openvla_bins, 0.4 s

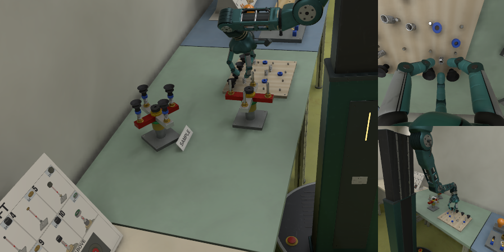R 207 -205 1622, 12 80 58, -69 49 -53, 31, tips 0 -23 153, 20 12 152, -21 12 153. Base. Camera 877, -12 -80 -59

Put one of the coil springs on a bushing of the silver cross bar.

128 131 131 128 128 128 37 128 133 128 125 127 128 132 126 128 128 128 128
